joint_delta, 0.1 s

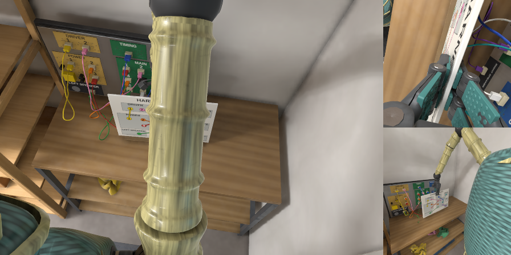R joints 141 9 -3 113 -11 -28 -73, 680 -311 1049, 0 0 -100, 97 -26 0, 5. Torso joints 761. Camera 33 -214 1954, 49 -17 -85, -21 -98 8

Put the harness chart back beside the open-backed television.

R498501500495499500500495
